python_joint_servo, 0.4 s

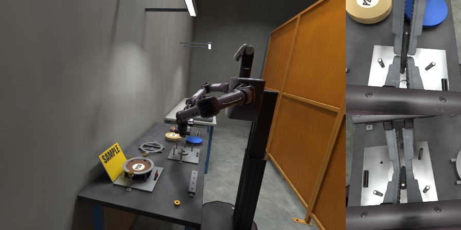R joints 83 44 -111 109 -27 8 62, 422 11 157, 0 71 -71, 100 -1 0, 9. L joints 78 52 -107 109 -31 12 53, 422 38 143, -1 -70 -71, -100 1 0, 9. Torso joints 863. Base. Camera 276 1264 624, 19 -95 -25, -98 -21 7
right.servo_j([1.443, 0.776, -1.941, 1.908, -0.466, 0.142, 1.076])
right.gripper.move(0.009)
left.servo_j([1.359, 0.905, -1.871, 1.895, -0.538, 0.209, 0.922])
left.gripper.move(0.009)
torso.move(0.863)
base.move(0.000, 0.000, 0.000)

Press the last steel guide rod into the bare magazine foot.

right.servo_j([1.443, 0.775, -1.941, 1.907, -0.466, 0.143, 1.075])
right.gripper.move(0.000)
left.servo_j([1.359, 0.905, -1.870, 1.895, -0.539, 0.211, 0.922])
left.gripper.move(0.034)
